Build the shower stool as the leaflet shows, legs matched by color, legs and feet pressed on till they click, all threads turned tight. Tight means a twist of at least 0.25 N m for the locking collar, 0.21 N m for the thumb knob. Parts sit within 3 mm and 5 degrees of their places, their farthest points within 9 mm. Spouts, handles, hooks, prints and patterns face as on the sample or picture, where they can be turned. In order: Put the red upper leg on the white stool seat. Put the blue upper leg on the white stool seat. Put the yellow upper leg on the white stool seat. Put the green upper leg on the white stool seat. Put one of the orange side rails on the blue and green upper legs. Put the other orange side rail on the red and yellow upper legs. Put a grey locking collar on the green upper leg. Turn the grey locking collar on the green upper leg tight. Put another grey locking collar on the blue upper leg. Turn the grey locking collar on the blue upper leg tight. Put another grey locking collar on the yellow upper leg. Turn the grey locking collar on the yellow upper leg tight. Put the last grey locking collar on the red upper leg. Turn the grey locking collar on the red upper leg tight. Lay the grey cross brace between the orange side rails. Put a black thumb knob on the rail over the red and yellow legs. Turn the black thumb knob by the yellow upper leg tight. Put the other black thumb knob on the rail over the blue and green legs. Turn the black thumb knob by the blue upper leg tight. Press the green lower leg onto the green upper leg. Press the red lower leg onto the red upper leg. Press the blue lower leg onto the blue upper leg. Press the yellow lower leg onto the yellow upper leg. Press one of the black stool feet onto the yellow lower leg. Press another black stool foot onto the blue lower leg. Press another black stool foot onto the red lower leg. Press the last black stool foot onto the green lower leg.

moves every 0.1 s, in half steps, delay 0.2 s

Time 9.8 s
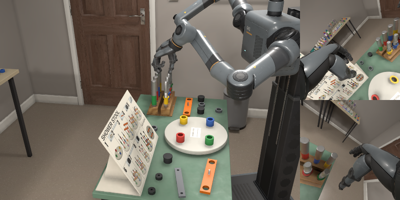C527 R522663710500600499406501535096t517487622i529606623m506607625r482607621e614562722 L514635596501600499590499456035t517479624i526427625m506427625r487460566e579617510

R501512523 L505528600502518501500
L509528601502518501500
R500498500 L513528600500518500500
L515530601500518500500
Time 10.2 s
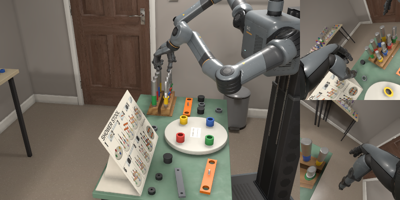C527 R522668718500600500407500537096t517487622i529606623m506607625r482607621e613565723 L514642619500600500583500444035t517479624i526427625m506427625r487460566e572618524

L517530601502518501500
L520528600502518501500
L522528599502518501500e495496572
L524528599501516502500e498492575
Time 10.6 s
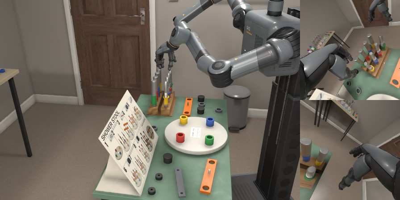C527 R522667718500600500407500537096t517487622i529606623m506607625r482607621e613565723 L517649641501600499575499433035t517479624i526427625m506427625r487460566e568619540

L523532597502514501500
L523534595502512501500e506486577
L522538586502510501500e500464567
L516538572e500454561
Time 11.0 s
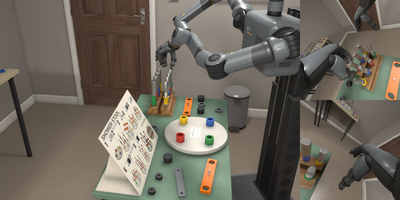C527 R522667718500600500407500537096t517487622i529606623m506607625r482607621e613565723 L522655663501600499566499425035t517479624i526427625m506427625r487460567e568618558

L510536551502502501500e504464547
L506532529e503476530
L501518511
L499504502
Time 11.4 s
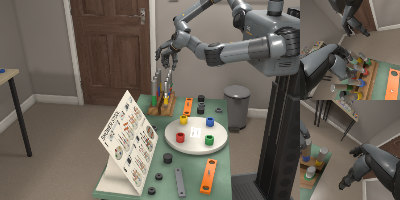C527 R522667718500600500407500537096t517487622i529606623m506607625r482607621e613565723 L525664677500600499563499422035t517479624i526427625m506427625r487460567e569610571

hold
hold
L494508498
L490520499e500494506
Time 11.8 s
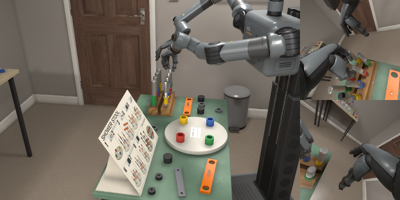C527 R522667718500600500407500537096t517487622i529606623m506607625r482607621e613565723 L526665678500600500563500422035t517479624i526427625m506427625r487460567e569609573

L492530500e501492509
L498536499e501490509
L501536498e501492509
L501532498e501492509
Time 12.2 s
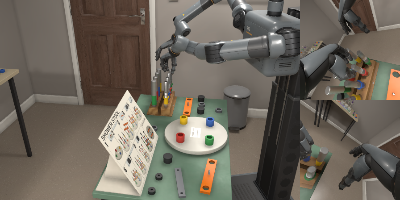C527 R522667718500600500407500537096t517487622i529606623m506607625r482607621e613565723 L524670678500600500563500422035t517479624i526427625m506427625r487460567e569608574

L498526499e501492509
L498520499e501494509
L500510500
hold
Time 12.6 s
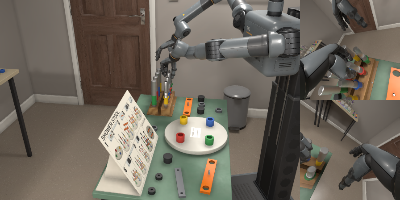C527 R522667718500600500407500537096t517487622i529606623m506607625r482607621e613565723 L524677678500600500563500422035t517479624i526427625m506427625r487460567e570606576

L502500499
hold
Lt500496500i500504500m500503500
Lt500494500i499506500m500506500
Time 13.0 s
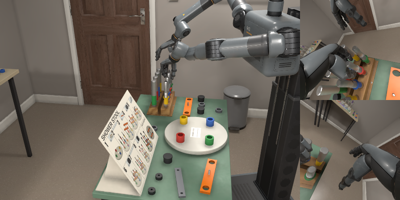C527 R522667718500600500407500537096t517487622i529606623m506607625r482607621e613565723 L524678678500600500563500422035t517479624i526427625m506427625r487460567e570606577

Lt500494500i499506500
Lt500495500i499506500m500506500
Lt500496500i499506500m500506500
Lt500496500i499506500m500506500
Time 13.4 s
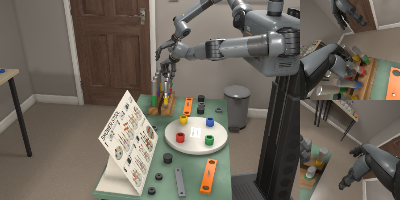C527 R522667718500600500407500537096t517487622i529606623m506607625r482607621e613565723 L524678678500600500563500422024t517473624i525434625m506433625r487460567e570606577

Lt500496500i499506500m500506500
Lt500499499i500502499m500501499
Lt502483494i499509496m500507496r500500499
Lt504467486i499516493m500514492r500500497
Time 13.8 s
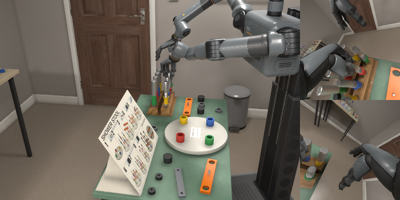C527 R522667718500600500407500537096t517487622i529606623m506607625r482607621e613565723 L524678678500600500563500422015t516471624i525439626m506439625r487460567e570606577

L500496500t506459479i498522490m500519490
L500476500t505466484i498519492m500515492r500500497
L500450500t505471488i499517494m500513494r500500497
L501424498t505472488r500500497e486440492
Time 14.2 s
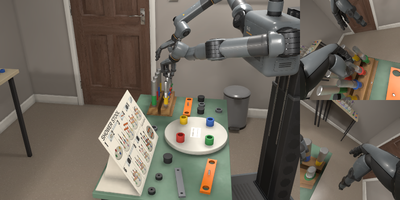C527 R522667718500600500407500537096t517487622i529606623m506607625r482607621e613565723 L524677678500600500563500422011t516468623i525440624m506440624r487460564e570606577

L501406496t505470487i499518493m500514493r500500497e486422490
L507396492498502499500t505468485i498519492m500515492r500500497e488440478
L513394485498504499500t506466484i498520491m500516492e488452465
L522404469500508500500r500499498e486448450
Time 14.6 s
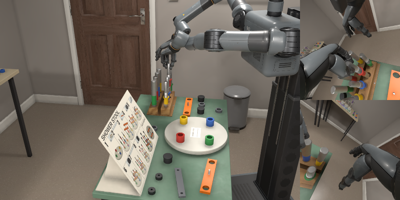C527 R522667718500600500407500537096t517487622i529606623m506607625r482607621e613565723 L524660678500600500563500422011t516468623i525439625m506440624r487460560e567595574

L534414452501510498500
L547436435501512498500t506467485r500499499
L557458423501512498500r500499499
L564482415499512498500
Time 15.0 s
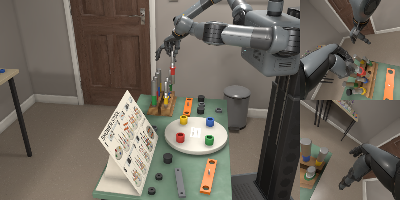C527 R522667718500600500407500537096t517487622i529606623m506607625r482607621e613565723 L530640670499600501558501418011t516468623i525440625m506440624r487459558e564584563

L566498414499514498500
L565512411499514498500e510494407
L559518409498514499500
L552522405501514498500
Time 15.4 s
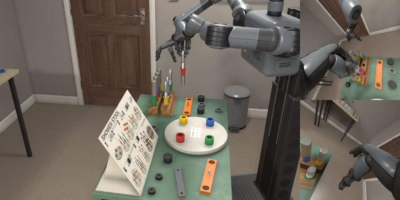C527 R522667718500600500407500537096t517487622i529606623m506607625r482607621e613565723 L544636652499600501550501413011t516468623i525440625m506440624r487458557e563581543

L542524402501514498500
L530524396499512498500
L518524395499512498500e550498404
L501524394499514498500e559492409
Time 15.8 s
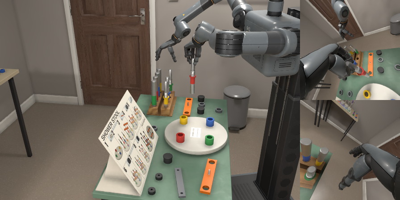C527 R522667718500600500407500537096t517487622i529606623m506607625r482607621e613565723 L554640632499600501541502409011t516468623i525440625m506440624r487458557e568582521

L488524396501514498500e563492417
L475522398500512500500e563488431
L464522399500512500500
L454520402499512498500
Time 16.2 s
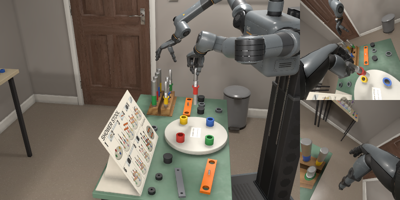C527 R522667718500600500407500537096t517487622i529606623m506607625r482607621e613565723 L553645609499600502532502405011t516468623i525440625m506440624r487458557e581581501

L449520405498512499500
L449524407500514500500
L453526408500512500500
L457528416500510500500
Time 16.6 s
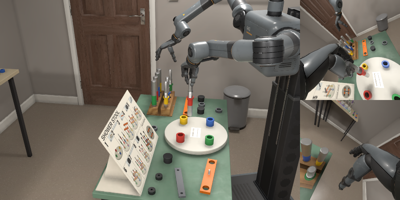C527 R522667718500600500407500537096t517487622i529606623m506607625r482607621e613565723 L544650588500600501523501403011t516468623i525440625m506440624r487458557e593579491

L461530428
L472532448
L484530470498502501500e501510498
L493520488e498500501
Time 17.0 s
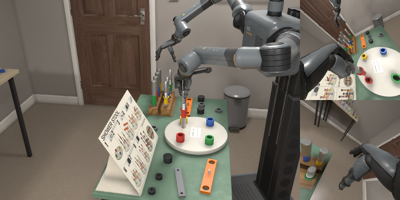C527 R522667718500600500407500537096t517487622i529606623m506607625r482607621e613565723 L535656571500600502517502401011t516468623i525440625m506440624r487458557e598584487

hold
hold
hold
Lt507468485m500515493r500499500
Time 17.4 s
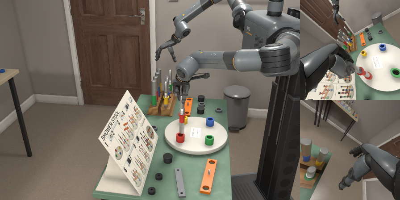C527 R522667718500600500407500537096t517487622i529606623m506607625r482607621e613565723 L533660568500600502516502401011t516468623i525440625m506440624r487458557e598585487

L498504501
L495508503
L495510503
L495508503
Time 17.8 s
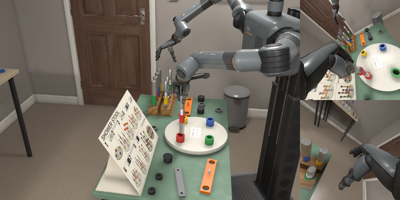C527 R522667718500600500407500537096t517487622i529606623m506607625r482607621e613565723 L533660568500600501516501401011t517468623i525439625m506441624r486457557e597585487

L497508503t505469486m500514493
L499510502
L500510500i498520492
L500510500t504469486
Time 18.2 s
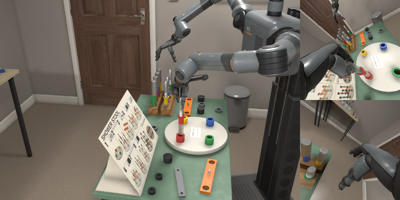C527 R522667718500600500407500537096t517487622i529606623m506607625r482607621e613565723 L532663569500600501516501401011t518468623i525439625m506441624r486457557e596586488

L500510500m500513493
L502512499
L500500500500500500500
hold
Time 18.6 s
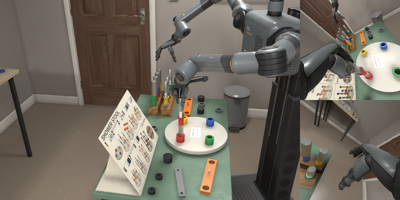C527 R522667718500600500407500537096t517487622i529606623m506607625r482607621e613565723 L532664569499600502516502401011t518467623i525439625m506441624r486457557e595587488

hold
hold
hold
hold
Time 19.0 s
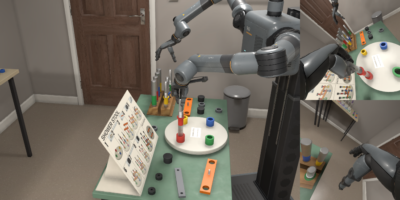C527 R521667718500600500407500537096t517487622i529606623m506607625r482607621e613565723 L532664569499600502516502401011t517467623i525439625m506441624r486457557e595587488

L501498498
L501496498
L501492498
L500492500
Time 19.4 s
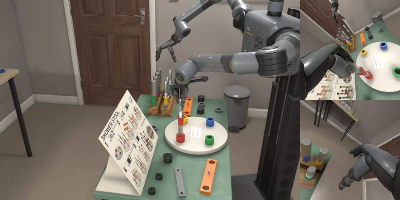C527 R522667718500600500407500537096t517487622i529606623m506607625r482607621e613565723 L532664569499600501516502401011t517467623i525439625m506441624r486457557e596587488

L501496502
L503502503
L502506501
L501510498
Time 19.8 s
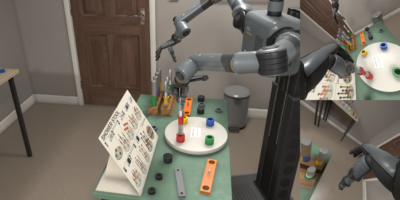C527 R522667718500600500407500537096t517487622i529606623m506607625r482607621e613565723 L532663569499600502516502401011t517467623i525439625m506441624r486457557e596587488

L501512498
L502512499
L502510499t503470487m500513494
L502510499502500501500
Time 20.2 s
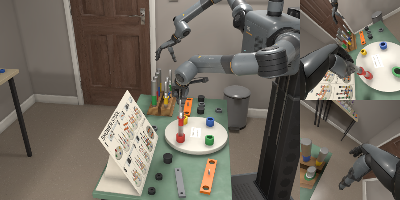C527 R522667718500600500407500537096t517487622i529606623m506607625r482607621e613565723 L532665569499600502516502401011t517467623i525439625m506441624r486457557e596588488

L501510498
L501510498
L502510499
L502510499
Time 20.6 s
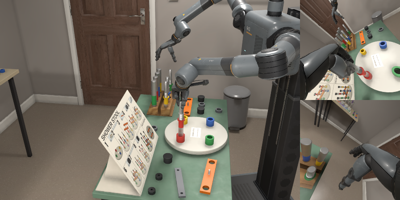C527 R522667718500600500407500537096t517487622i529606623m506607625r482607621e613565723 L532667569499600502516503401011t517467623i525439625m506440624r486457557e596589487

L501510498
L500512500t503471488i498519492
L500512500t502479492i499516494m500509496r500500499
L500510500t502480493i499515494m500508496
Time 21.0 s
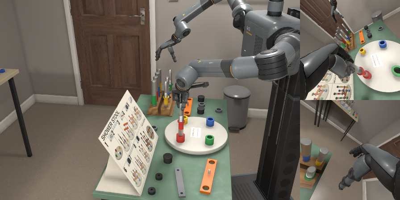C527 R522667718500600500407500537096t517487622i529606623m506607625r482607621e613565723 L533670568499600503516503401011t517468623i525439625m506440624r486457557e596590487

L502510501
L502506501t503479492m500509496
Lt503477491i499515494
Lt503475491i499516494m500510496
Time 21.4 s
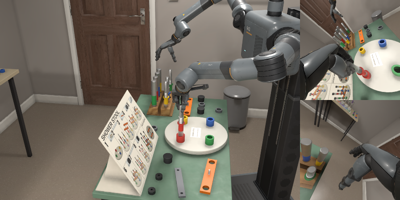C527 R522667718500600500407500537096t517487622i529606623m506607625r482607621e613565723 L533672568499600502516503401012t516468623i525440625m506440624r486457556e595591488

Lt503474490i499517493m500511495
L501502498
L501506498
L500512500t504472489i499518493
L502518501500500500500t505468486i498520492m500513494
L502524499t505465483i498522490m500515492
L501528496t506464482m500516492
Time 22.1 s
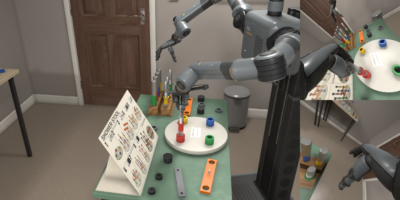C527 R522667718500600500407500537096t517487622i529606623m506607625r482607621e613565723 L532672569498600503516503401011t516468623i525440624m506440624r486457556e595592488

L501530496t506463481i498521491m500517491
L501532496t506462481m500518491
L502534494t506463481
hold
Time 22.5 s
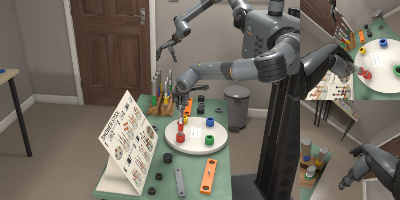C527 R522667718500600500407500537096t517487622i529606623m506607625r482607621e613565723 L532673569497600503516504401011t516467622i525440624m506440624r486457556e595592488

Lt506464482m500517491
hold
hold
L497508495499500498500
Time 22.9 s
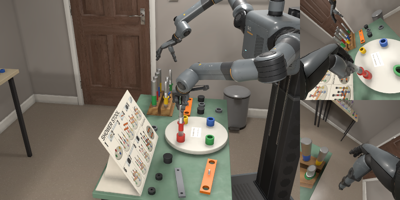C527 R522667718500600500407500537096t517487622i529606623m506607625r482607621e613565723 L533673570497600503516504401011t516467622i525439625m506440624r486457556e595593488

L500508494
L499502496
L499494496
L499492496
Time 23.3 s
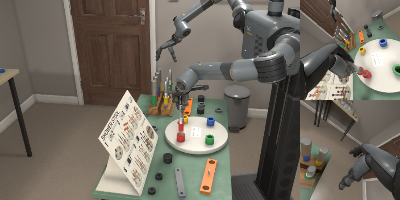C527 R522667718500600500407500537096t517487622i529606623m506607625r482607621e613565723 L533673569498600503516503401011t516467622i525439625m506440624r486457556e595592488

Lt506466483i498521491
hold
hold
L498494499t504474489i499515494m500513494
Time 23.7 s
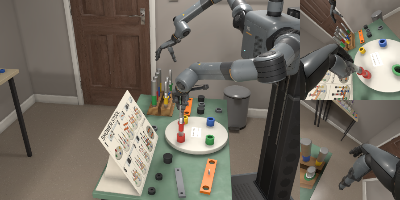C527 R521667718500600500407500537096t517487622i529606623m506607625r482607621e613565723 L533672569499600503516503401011t516467622i525439625m506440624r486457556e596592487

L498496499t501491497i500505498m500504498
Lt500501500i500499500m500499500
L498498499t500501500i500499500m500499500
Lt500501500i500499500m500498500
L500494500t500502500i500499500m500498500
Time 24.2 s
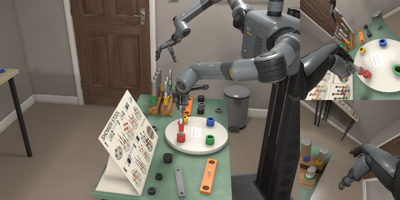C527 R522667718500600500407500537096t517487622i529606623m506607625r482607621e613565723 L533672568498600503516503401015t517469623i525437625m506438624r486457556e596592487

L500474500t500505500i500495500m500495500r500501502
L501452502t500510500i501490499m500490500r500501505
L501434511i501492499r500501505
L500428527t500505501r500501505e494468506
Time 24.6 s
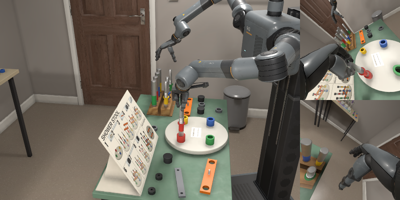C527 R521667718500600500407500537096t517487622i529606623m506607625r482607621e613565723 L532668569498600503516503401022t516473623i525433625m506434624r486458557e596591487

L494446561i500499500r500501505e470476522
L490472589r500501505e446494540
L487492603499500498500e436502552
L487498605e436504558
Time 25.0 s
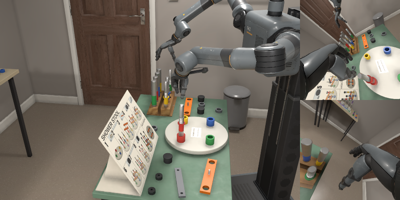C527 R522667718500600500407500537096t517487622i529606623m506607625r482607621e613565723 L532655578498600503516503401036t516480624i526427624m506427624r487459564e594585489

L488502607e438502565
L491502604
L491504604499500502500
L489506603
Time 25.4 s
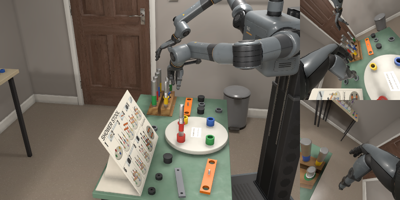C527 R522667718500600500407500537096t517487622i529606623m506607625r482607621e613565723 L529655601499600502516502401036t516480624i526427624m506427624r487459566e580586502

L487506605500500500500e455506587
L487506605
L487506605499500502500
L489508605
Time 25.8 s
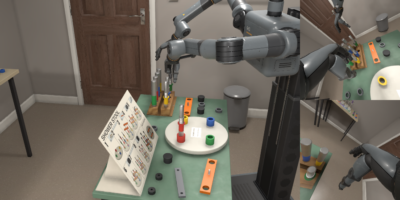C527 R522667718500600500407500537096t517487622i529606623m506607625r482607621e613565723 L526656624500600501516501401036t516480624i526427624m506427624r487459566e569587519

L489510603e480514600
L488512601499500502500e490512601
L488518593e497520599
L490522581e505522585
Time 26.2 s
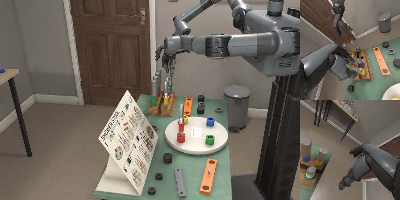C527 R522667718500600500407500537096t517487622i529606623m506607625r482607621e613565723 L524658647500600500516500401036t516480624i526427624m506427624r487459566e563590540

L491524558e507522565
L494526534
L496518513
hold
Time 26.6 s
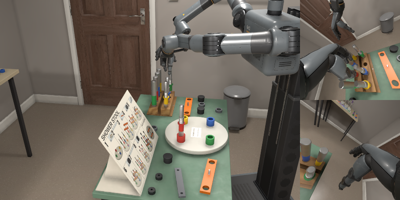C527 R522668718500600500407500537096t517487622i529606623m506607625r482607621e613564723 L522663662500600499516499401036t516480624i526427624m506427624r487459566e563595559

hold
hold
L500512500
L498524501501500498500
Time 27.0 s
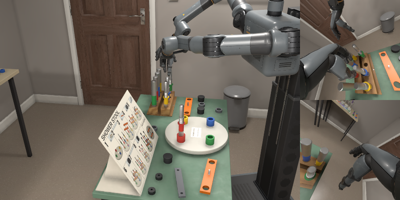C527 R522667718500600500407500537096t517487622i529606623m506607625r482607621e613565723 L522664663500600500516500401036t516480624i526427624m506427624r487459566e564596562

L499534502
L500538500
L500538500
L500532500
